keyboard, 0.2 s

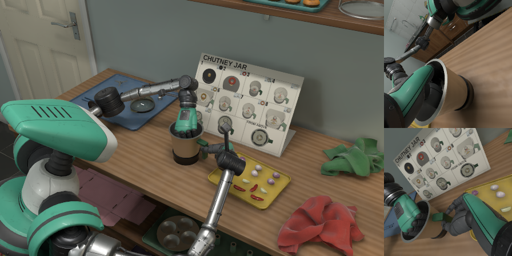R 49 785 976, -69 41 60, 72 28 63, 9, tips 15 30 124, 15 63 125, 6 45 63, -10 43 56, -22 42 51. L -27 822 1039, 14 99 -5, 25 1 97, 24, tips 14 -20 124, 15 -73 125, 7 -44 65, -10 -42 57, -22 -41 52. Base. Camera 878, 0 58 81, 100 0 0

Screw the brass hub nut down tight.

R> x9 L> middle 0 -1 3 ring 0 1 4 little 1 1 2
